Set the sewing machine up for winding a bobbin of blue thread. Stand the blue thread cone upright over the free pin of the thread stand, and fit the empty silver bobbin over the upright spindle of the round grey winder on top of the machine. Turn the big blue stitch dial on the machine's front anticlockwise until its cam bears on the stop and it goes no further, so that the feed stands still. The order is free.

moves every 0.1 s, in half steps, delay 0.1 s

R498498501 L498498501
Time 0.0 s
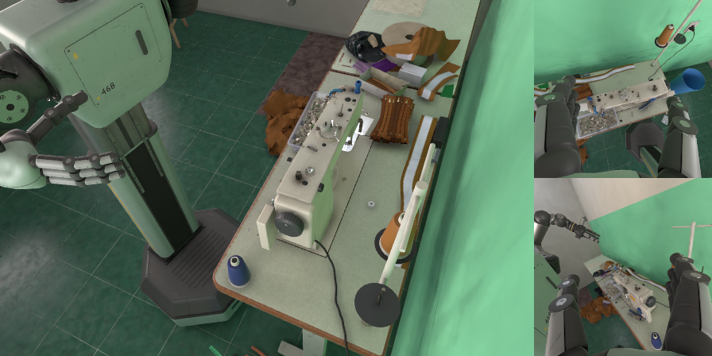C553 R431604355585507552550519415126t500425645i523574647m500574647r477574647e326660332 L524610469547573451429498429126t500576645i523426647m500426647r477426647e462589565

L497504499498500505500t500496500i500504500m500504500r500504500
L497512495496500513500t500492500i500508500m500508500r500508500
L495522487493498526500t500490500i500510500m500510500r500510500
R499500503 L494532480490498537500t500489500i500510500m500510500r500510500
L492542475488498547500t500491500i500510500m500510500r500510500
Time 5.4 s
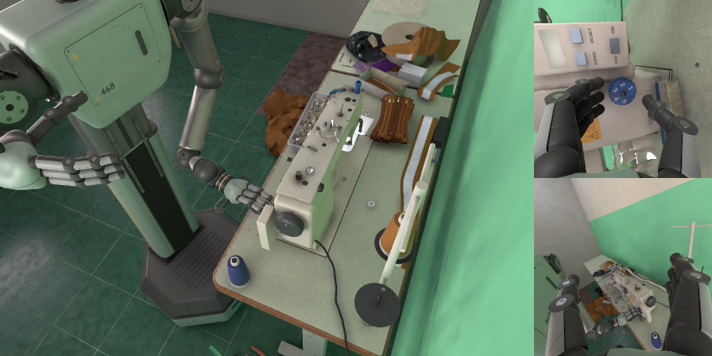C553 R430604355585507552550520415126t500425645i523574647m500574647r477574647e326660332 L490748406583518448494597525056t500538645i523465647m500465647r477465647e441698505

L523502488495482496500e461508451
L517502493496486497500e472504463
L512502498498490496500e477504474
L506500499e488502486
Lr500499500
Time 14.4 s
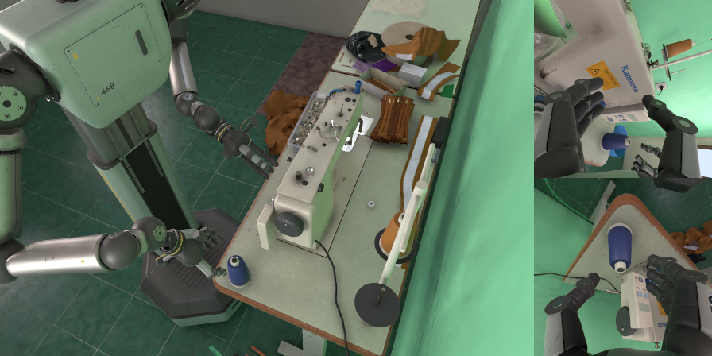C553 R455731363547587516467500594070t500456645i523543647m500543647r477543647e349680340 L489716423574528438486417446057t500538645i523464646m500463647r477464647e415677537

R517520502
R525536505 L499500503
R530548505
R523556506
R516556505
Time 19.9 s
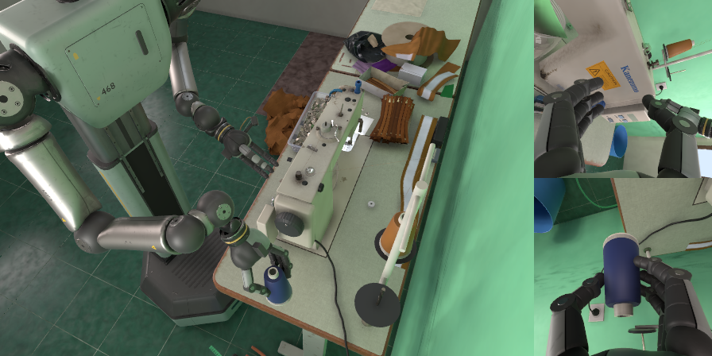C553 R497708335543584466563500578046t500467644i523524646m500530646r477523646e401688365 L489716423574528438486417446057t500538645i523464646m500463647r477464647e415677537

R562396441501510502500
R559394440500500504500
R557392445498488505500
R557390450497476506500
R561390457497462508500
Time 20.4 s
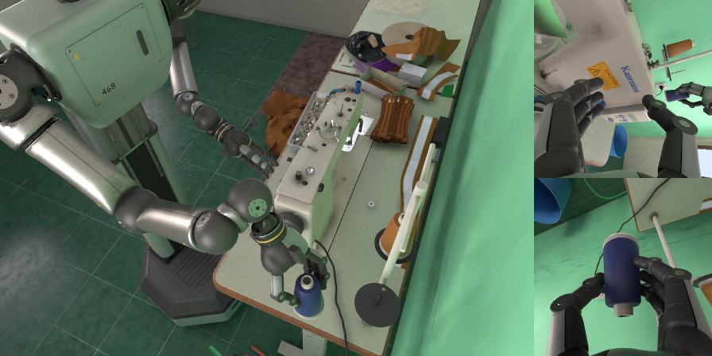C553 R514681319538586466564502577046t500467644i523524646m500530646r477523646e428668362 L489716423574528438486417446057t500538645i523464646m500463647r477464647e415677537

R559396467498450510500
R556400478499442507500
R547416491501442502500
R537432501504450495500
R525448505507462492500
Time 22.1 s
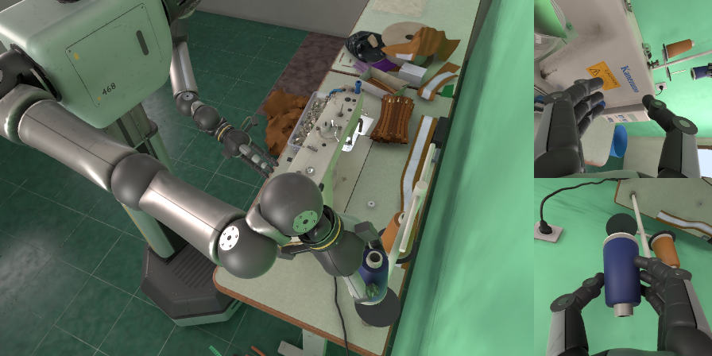C553 R537650314550587499502500600046t500467644i523524646m500530646r477523647e441628349 L489716423574528438486417446057t500538645i523464646m500463647r477464647e415677537

R532532501
R516550501
R504558498
R497558499
R496554500
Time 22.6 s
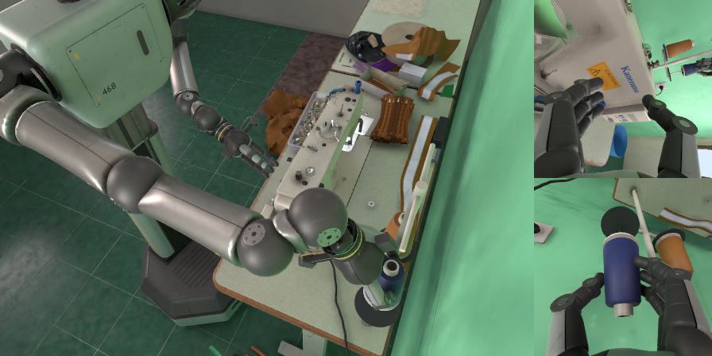C553 R543662314550587499502500600046t500467644i523524646m500530646r477523647e439632347 L489716423574528438486417446057t500538645i523464646m500463647r477464647e415677537

R496546502
R496538502
R496530502
R496522502
R496514500
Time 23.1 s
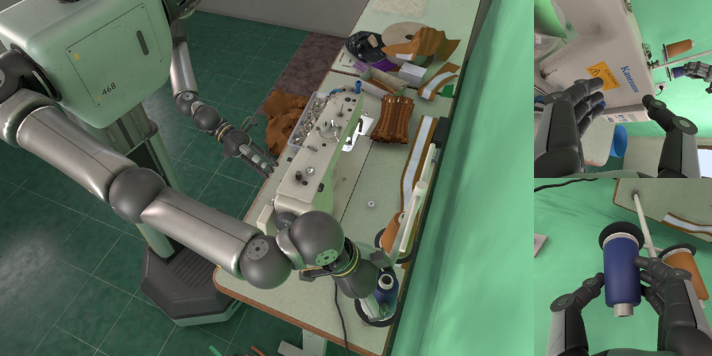C553 R543674314550587499501500600046t500467644i523524646m500530646r477523647e437637348 L489716423574528438486417446057t500538645i523464646m500463647r477464647e415677537

R496506500
hold
R495502503
hold
hold
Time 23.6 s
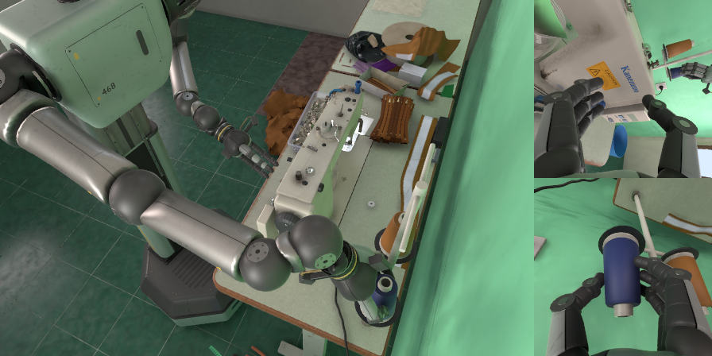C553 R543675314550586499502500600046t500467644i523524646m500530646r477523647e437638347 L489716423574528438486417446057t500538645i523464646m500463647r477464647e415677537

Lt500502500i500496501m500499500r500497501
Lt500511503i500483502m500490502r500485501
Lt500522503i500462499m500476502r500455496
Lt500531501i500447488m500469501r500447489
Lt500528498i500452482m500472498r500457487
Lt500520497i500474487r500477488
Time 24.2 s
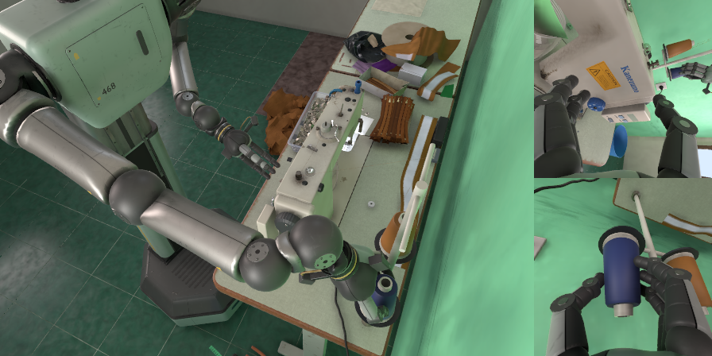C553 R543675314550587499502500600046t500467644i523524646m500530646r477523647e437638347 L489716423574528438486417446114t500565648i523413640m500434649r477413640e415677537

Lt500511497i500488492r500487491
Li500494496r500490492
hold
Rt500507499i500496499m500497499r500497499 L496494502503502494500t500498499i500496497m500503499
Rt500501500i500499500m500499500r500499500 L497488504510504484500t500494500m500506500
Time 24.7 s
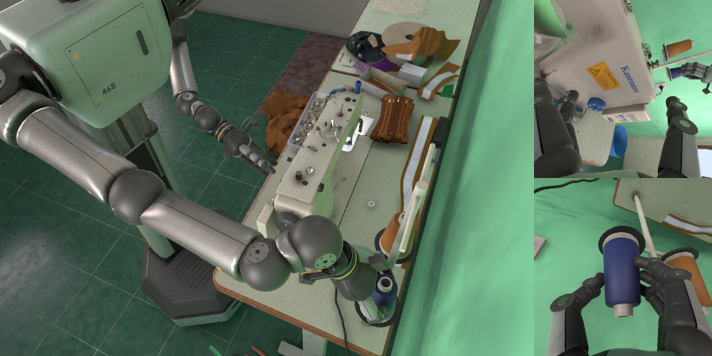C553 R543675314550587499502500600046t500466644i523524646m500530646r477523647e437638347 L489715423574527438484418446126t500575645i523399630m500427647r477398629e415677537

R496500502t500499500i500501500m500501500r500501500 L497480508518508470500t500491500m500509500
Rr500501500 L498470513527510457500t500489500m500510500
Rt500499500i500502500m500501500r500501500 L498462514536512443500t500490500m500511500e524492519
Rm500502500r500502500 L498454514541514431500t500492499m500510499e533492524
Rt500495500i500506500m500505500r500506500 L503450514544514425500t500494499m500511499e543490527
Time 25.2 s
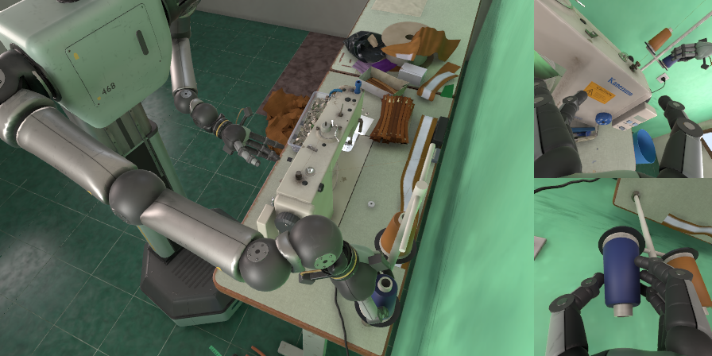C553 R543675314550587499501500600050t500464645i523525646m500532646r477524647e437638347 L489706426576511436448451430101t500561645i523398630m500443647r477397629e419675542

Rt500490500i500512500m500508500r500514500 L509448513544514423500t500494500m500511500e553488529
R494492501t500488500i500515500m500510500r500517500 L520448508538518426500t500494500m500511499
R485480501t500493500i500512500m500507500r500513500 L532448501536522425500t500492500m500511494
R477466503t500497500 L545448492529526431500t500491500m500512490
R468452503t500501500m500501500 L556448487521532437500t500491499m500511486
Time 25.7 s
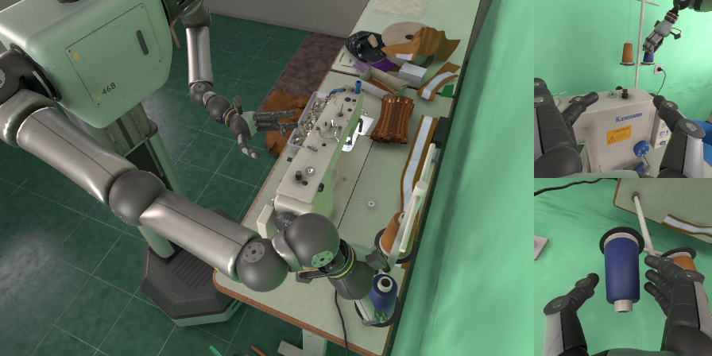C553 R540672314550587499502500600070t500455645i523541647m500542646r477541647e437639348 L496692427561486422425521437074t500552645i523398629m500461641r477397629e441670551

R461444502t500502500 L567446481517538446500t500491497m500510489
R461444502 L576446476519540454500t500491494m500510494
R465452502 L583448473523540457500t500491491m500509498
R471462501e513490516 L586454471528540458500t500491488m500503499
R480476501e512498519 L589464467534534457500t500490488m500504499
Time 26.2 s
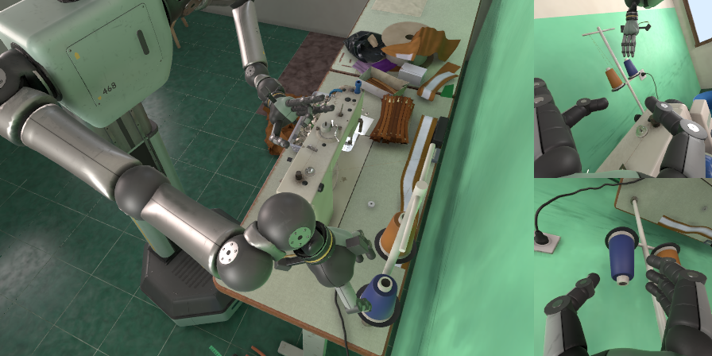C553 R532659314550586499502500600068t500456645i523541647m500542646r477542647e439638351 L517678420521485403428565475046t500538637i523398629m500474631r477397629e480651553

R489490501e505498506 L589480467539526453500t500491492m500502500
L592498468541518449500t500492496m500502500
R493496499 L592512468543512448500t500493499
L588528470545512447500t500501503i500501500m500507497r500502501
L584542475546512449500t500497501i500500499m500501500r500501500
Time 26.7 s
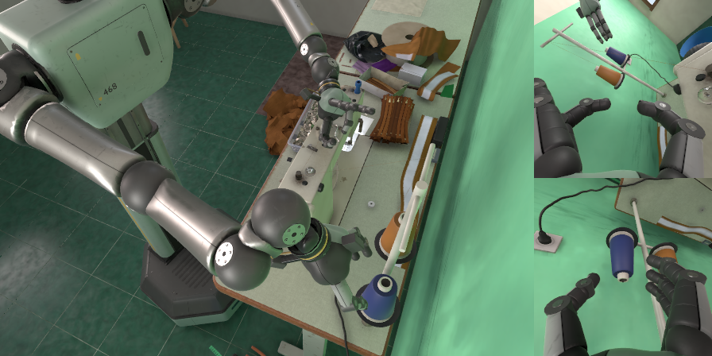C553 R531658314550587499502500600068t500456645i523541647m500542646r477542647e440638353 L543680411505518402464592516032t500527629i523398630m500477630r477398629e499641544

L579552475547514451500i500499499m500499500r500499500
L572560474548516453500
L566562475548520453500m500498501
L558562477548526453500
L550558483546532449500
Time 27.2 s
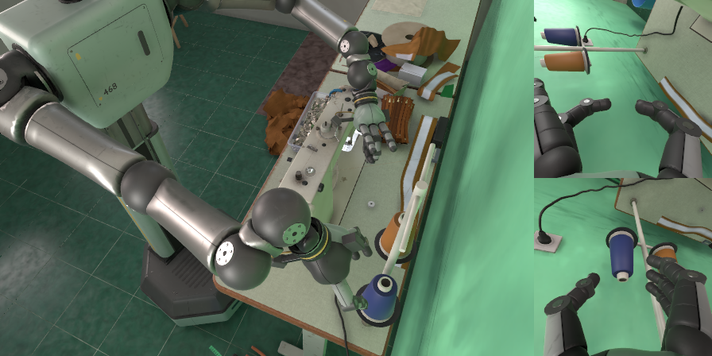C553 R531658314550587499502500600068t500456645i523541647m500542646r477542647e440638353 L564698406506556417511582556031t500525629i523397629m500477631r477397629e512648524

L541558488544540446500
L531556495541548445500
L523554501538554444500
L517554507537560445500
L509554509536564448500
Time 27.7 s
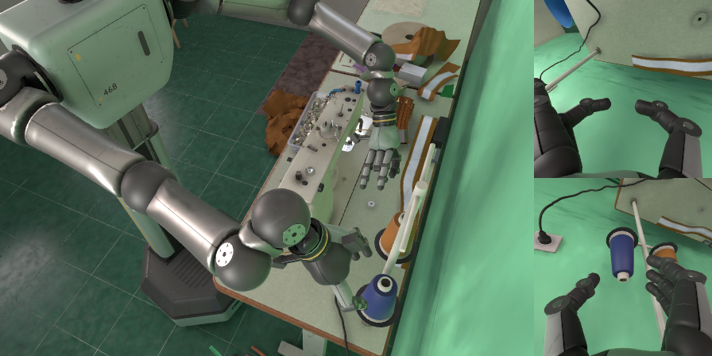C553 R531658314550587499502500600068t500456645i523541647m500542646r477542647e440638353 L574715406509579440571538559031t500525629i523397629m500476631r477397629e520645506

L506554511534570448500
L504554512531572452500
L500552513533574456500
L498552514532576458500
L496552513533578463500
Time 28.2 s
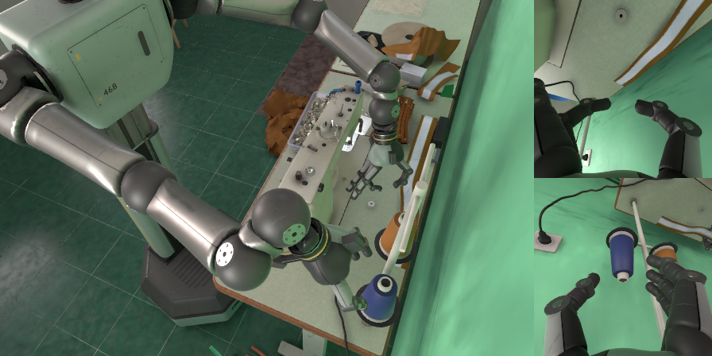C553 R531658314550587499502500600068t500456645i523541647m500542646r477542647e440638353 L575731410511591460599488502031t500525629i523397629m500476631r477397629e524643495

L493552517533582465500
L490550516534582469500
L489548517531582473500
L485548519533586476500
L483548520535584480500e499492442
